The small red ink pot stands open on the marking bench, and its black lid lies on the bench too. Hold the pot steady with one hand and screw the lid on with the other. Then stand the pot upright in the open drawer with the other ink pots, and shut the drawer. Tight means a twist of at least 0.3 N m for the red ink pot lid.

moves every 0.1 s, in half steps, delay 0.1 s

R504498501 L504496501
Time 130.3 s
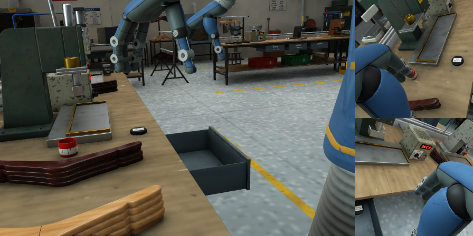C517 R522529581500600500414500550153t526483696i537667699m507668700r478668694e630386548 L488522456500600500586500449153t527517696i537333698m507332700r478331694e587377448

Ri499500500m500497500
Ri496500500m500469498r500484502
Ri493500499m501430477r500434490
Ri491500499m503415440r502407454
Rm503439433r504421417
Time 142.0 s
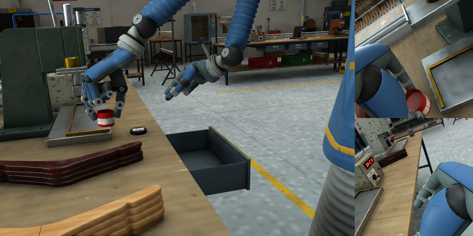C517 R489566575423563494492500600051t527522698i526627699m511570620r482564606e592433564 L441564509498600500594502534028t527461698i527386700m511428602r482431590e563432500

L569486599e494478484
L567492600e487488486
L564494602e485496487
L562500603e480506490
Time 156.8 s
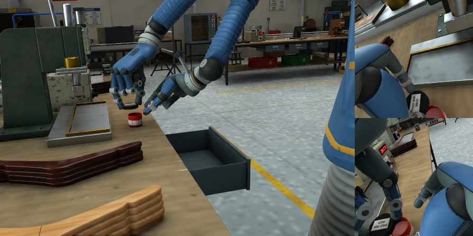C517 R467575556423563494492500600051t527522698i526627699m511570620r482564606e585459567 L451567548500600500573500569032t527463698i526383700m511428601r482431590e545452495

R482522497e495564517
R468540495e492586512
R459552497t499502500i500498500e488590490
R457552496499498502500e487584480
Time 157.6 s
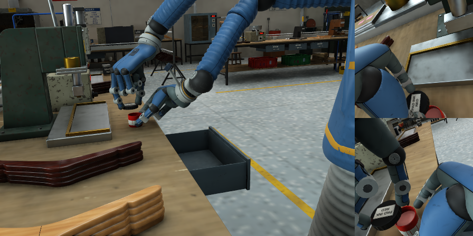C517 R458587554423563493492500600048t526524698i526626699m511570620r482564606e583477566 L451567548500600500573500569032t527463698i526383700m511428601r482431590e545451495

Re498532499
hold
R502498501t500504500i500496500
Rt500505500i500495500
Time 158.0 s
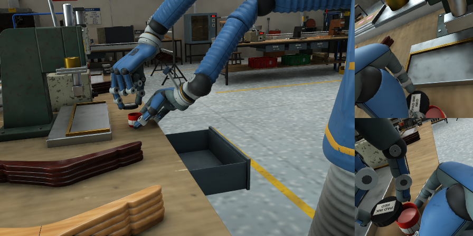C517 R457588554423563494492500600047t526525698i526625699m511570620r482564606e583479567 L451567548500600500573500569032t527463698i526383700m511428601r482431590e545452495

hold
Rt500504500i500496500
Rt500504500i500496500
Rt500504500i500496500
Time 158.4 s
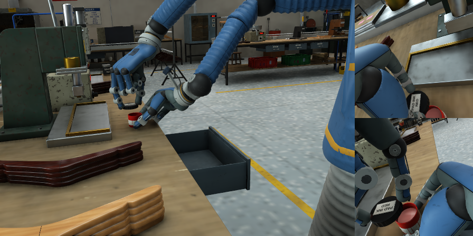C517 R457588554423563493492500600038t526531698i527620700m511570620r482564606e583479567 L451567548500600500573500569032t527463698i526383700m511428601r482431590e545452495

Rt500506500i500496500
Rt500506500i500496500
Rt500506500i500496500
Rt500505500i500496500
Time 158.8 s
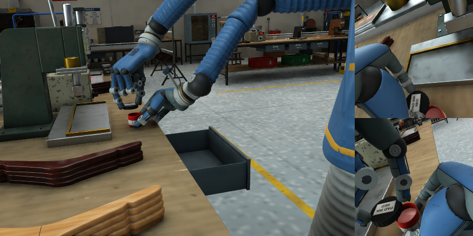C517 R457588554423563493492500600031t526536698i527616700m511570620r482564606e583479567 L451567547500600500573500569032t527463698i526383700m511428601r482431590e545452495

Rt500500501i500496500
Rt500505499i500495499m500500499
Rt501517497i502484497m500500495r500501496
Rt502529493i504474494m500499495r500500495
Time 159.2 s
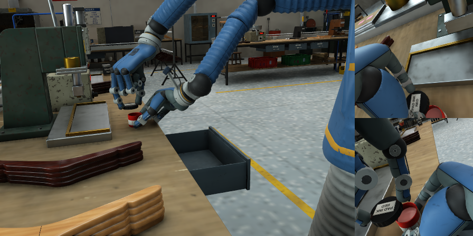C517 R457588554423563493492500600027t527539698i527614699m511570618r482565605e583479567 L451567548500600500573500569032t527463698i526383700m511428601r482431590e545452495

Rt502530492i504471493m500499495r500500495
Rt502531491i504470492m500500495r500500495
Rm500500495r500500495
Rt502530492m500500495r500501496
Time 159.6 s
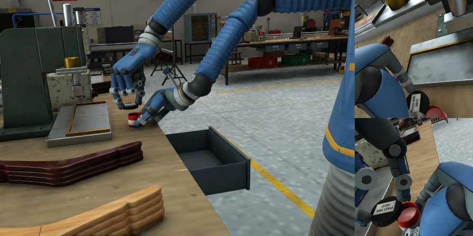C517 R457588554423563493492500600025t527540698i527613699m511570612r482565599e583479567 L451567548500600500573500569032t527463698i526383700m511428601r482431590e545452495

Rm500500495r500501496
Rm500500495r500501496
Rm500500495r500501496
L506496500
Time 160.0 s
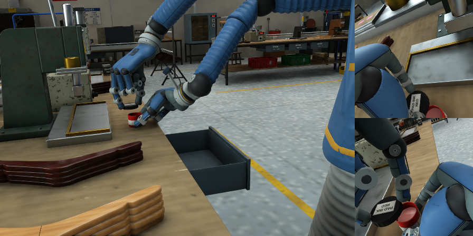C517 R457588554423563493492500600025t527540698i527613699m511570605r482566594e583479567 L451567548500600500573500569032t527463698i526383700m511428601r482431590e545452495

Rm500502497r500502497 L511496499
L519496499
L533496501
L545496503
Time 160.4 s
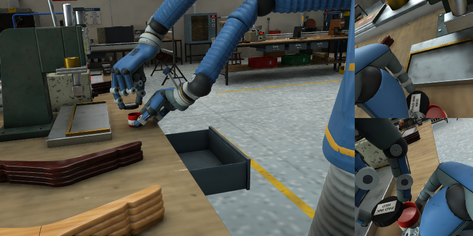C517 R457588554423563493492500600026t527540698i527613699m511571602r482568590e583479567 L453567548500600500573500569032t527463698i526383700m511428601r482431590e546450495

L547496503e505498506
L541494501e499500502
L529496500t500489498i502511498
hold
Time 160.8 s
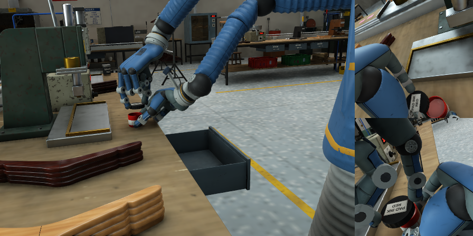C517 R457588554423563493492500600026t527540698i527613699m511572602r482568590e583479566 L459566548499600500573501569032t527463698i526383700m511428601r482431590e548445495

hold
hold
hold
L504496501501500498500
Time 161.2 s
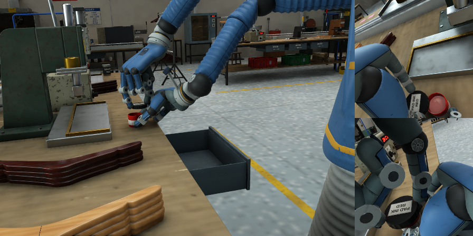C517 R457588554423563493492500600026t527540698i527613699m511572602r482568590e583479566 L459567548500600500573501569032t526463698i527383700m511428601r482431590e548445495

L502496501
L498498506
L492504512
L483510522
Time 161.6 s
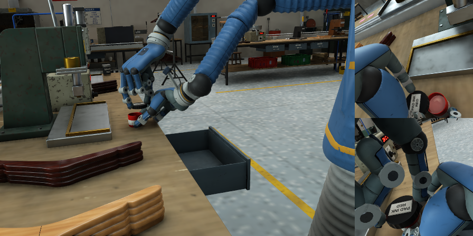C517 R457588554423563493492500600026t527540698i527613699m511572602r482568590e583479566 L459567549500600500572500569032t526463698i527383700m511428601r482431590e547447495

L477516529
L477522531
L480524526
L489526518
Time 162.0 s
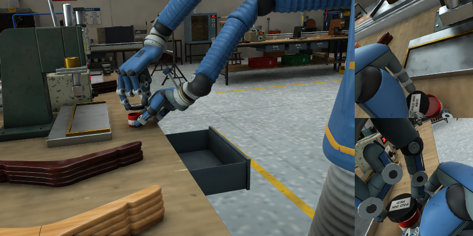C517 R457588554423563493492500600026t527540698i527613699m511572602r482568590e583479566 L455570553501600499572499569032t526463698i527383700m511428601r482431590e545458498

L495524509
L499520502
L502514499
L502510499
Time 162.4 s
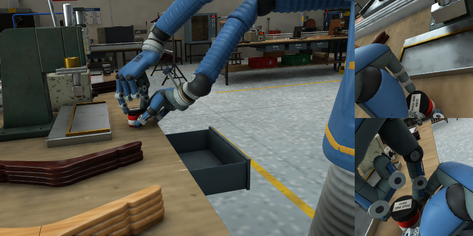C517 R457588554423563493492500600026t527540698i527613699m511572602r482568590e583479566 L454574555501600499572500569032t526463698i527383700m511428601r482431590e545463498

L504510499
L504510499
L505508497
L505504497
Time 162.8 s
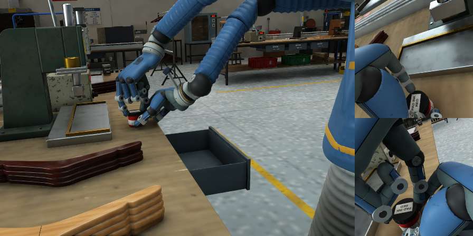C517 R457588554423563493492500600026t527540698i527613699m511572602r482568590e583479566 L453577555501600500572500569032t526463698i527383700m511428601r482431590e545465499

hold
hold
hold
hold
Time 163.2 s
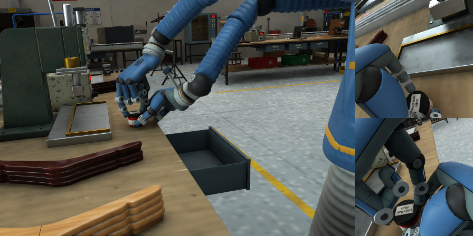C517 R457588554423563493492500600026t527540698i527613699m511572602r482568590e583479566 L453577555500600500572500569032t526463698i527383700m511428601r482431590e545465499

hold
hold
Lt502490498i501511498
hold
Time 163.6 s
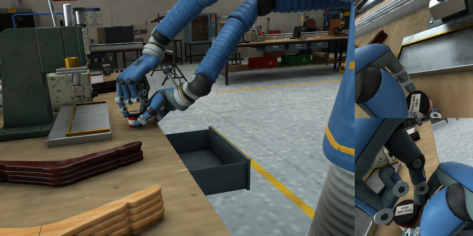C517 R457588554423563493492500600026t527540698i527613699m511572602r482568590e583479566 L453577555500600500572500569032t526463698i527383700m511428601r482431590e545465499

hold
L502498499499520502500t502488498i502513498
L502498501499540502500t502486498i502515498
L502496499499556502500i502516497e492436479
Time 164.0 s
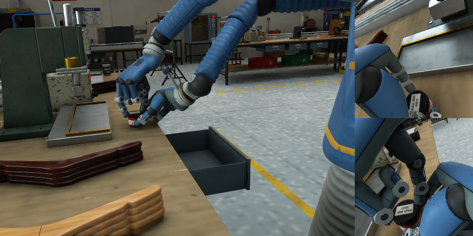C517 R457588554423563493492500600026t527540698i527613699m511572602r482568590e583479566 L453577555500600500578500563032t527463698i527383700m511428601r482431590e545461498

L502496499500562500500
L502498499502574501500t502485497
L502498499502594501500
L504496499502610501500e467428434
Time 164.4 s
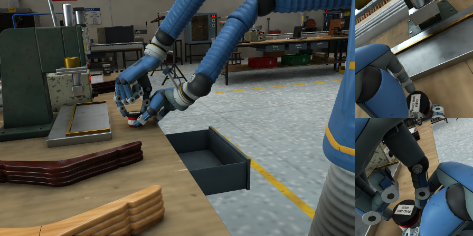C517 R457588555423563494492500600025t527541698i527613699m511572602r482568590e583479566 L453577555500600499596500527032t527464698i527384699m511428601r482431590e545446493

L507496498500620500500
Rt503529492i505469492m500501499r500501500 L511498499501622498500t501486498i502513498
L511498499502598499500t500494499i501506499
L508498500502562499500t500501500i501500500
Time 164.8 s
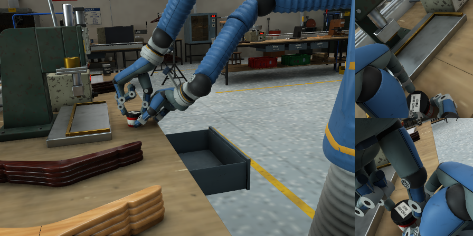C517 R457588554423563494492500600024t527542698i527613699m511572601r482569590e583479567 L453577555500600498593500464032t527463698i527383699m511428601r482431590e538436480

L508496502504526499500t500502500i500499500
L508494502502504499500t500504500i500498500
L506490502502490501500t500504500i500497500
L504484499502482501500t500504500
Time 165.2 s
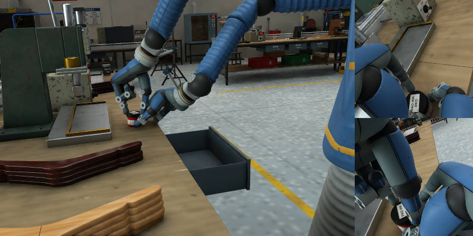C517 R457588554423563493492500600025t527542698i527613699m511573601r482569590e583479567 L453577555500600500589500454037t527467698i526379699m511428601r482431590e536435476

L502484499500454500500e519518537
L502486499500420500500t500503500i500501500m500501506r500502505e532536563
L502492501498390501500m500502511r500504510e537566581
L503496503498374501500m500503512r500504511e533600589
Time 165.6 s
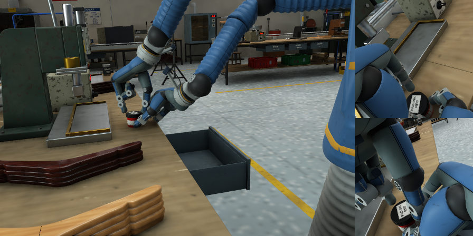C517 R457588554423563493492500600025t527542698i527613699m511573601r482569590e583479566 L453575554501600501599499488040t527471698i527379699m511430607r482434595e541436484

L508496502497380503500m500500510r500501509
L510498501498396501500m500499507r500500507
L512498501498412501500m500499505
L511502499498426501500
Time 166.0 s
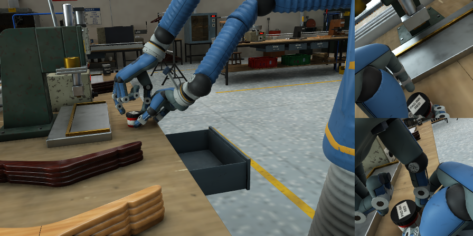C517 R457588554423563493492500600025t527542698i527613699m511573601r482569590e583479566 L452575555500600501590500543040t527471698i527379699m511430618r482435605e545450495

L509516498498448499500r500500501
L509526498498468499500t499493500i500504500
L507522496498484499500
Lt500497500i499500500
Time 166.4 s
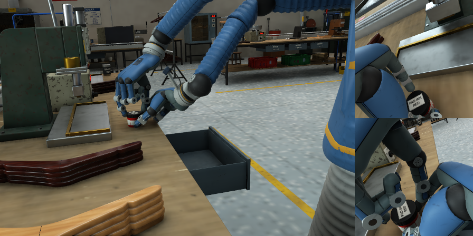C517 R457588554423563493492500600025t527542698i527613699m511573601r482569590e583479567 L453578555500600500574500568035t526466698i527380700m511430619r482435606e545465499

L507502498t500496499i500504499m500500499r500500499
L504498499500508500500t501491498i501510499m500500495r500500495
L504498499500528500500t501486497i502515498m500501495
L502498501500546500500t501488498m500501495r500500495e493450479
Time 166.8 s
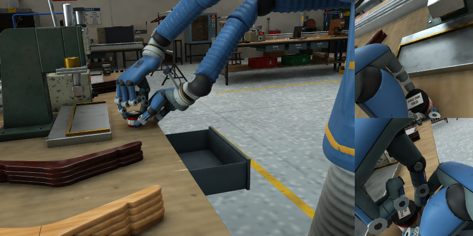C517 R457588554423563493492500600025t527542698i527613699m511573601r482569590e583479567 L453579555500600500574500567032t527463697i526381699m511430616r482435603e545464499

L504496499500560500500t500487498i502516498m500500495r500500495
L504496499502566501500m500500495
L504496499502582501500i502515498m500500495r500499496e482426460
L504496501502600501500t501486498m500500495r500499496
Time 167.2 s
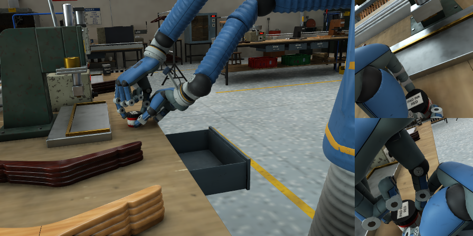C517 R457588554423563494492500600025t527542698i527613699m511573601r482569590e583479566 L453579555500600499592500540031t526464697i526382699m511431610r482435597e545449495

L506496500500614500500
L508496500501622498500m500500495r500499496e439454410
L509496498502614499500t501490499i501509499m500500498r500499498e418480393
L508496500502582499500t500498500i500502500m500500501r500500501e424502409
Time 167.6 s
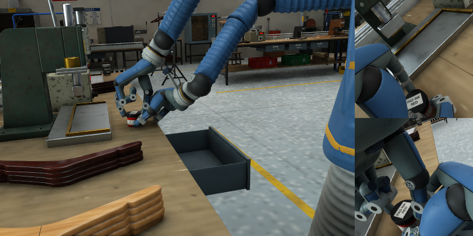C517 R457588555423563494492500600025t528542698i527613699m511573601r482569590e583479566 L453579555500600498596500471032t525464698i526382699m511431604r482433592e540437483

Lt500501500i500499500m500500503
L508494502502514499500t500503500i500498500r500501502
L506492502502496499500t500504500i500497500
R504496501 L504484499502486501500
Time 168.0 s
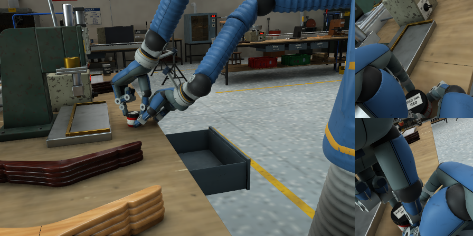C517 R457588554423563493492500600025t527542698i527613699m511573601r482569590e583479566 L453579555500600499588500453035t525466698i526379700m511431606r482434594e536436477

L502478499502470501500
L504480499500436500500t500503500i500501500m500500504r500501504
L504488501500404500500t501503500m500500508r500501508e537550573
L505494504498380501500m500500510r500501509e534584583
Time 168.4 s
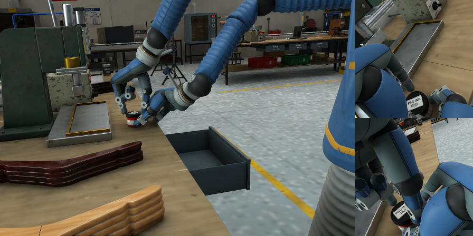C517 R457588554423563493492500600025t527542698i527613699m511573601r482569590e583479566 L453576555501600501598499480040t525470698i526379700m511431610r482435598e541436484

L506496502498376501500t501501500m500499508r500500507
L510498501498390501500r500500504
L511498499498406501500m500499503
L511498499498420501500r500500501
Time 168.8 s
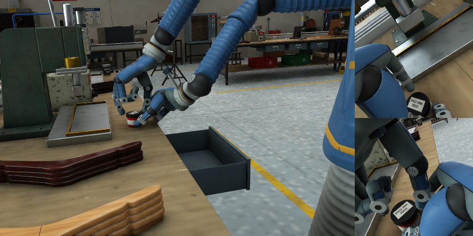C517 R457588554423563493492500600025t527542698i527613699m511573601r482569590e583479566 L452576555500600501591500542041t526471698i526379700m511430618r482436606e545449494

L511506499498436499500r500500501
L511518499498458499500t500496500i500501500
L509522498498476499500t500493500i500505500
L507514498
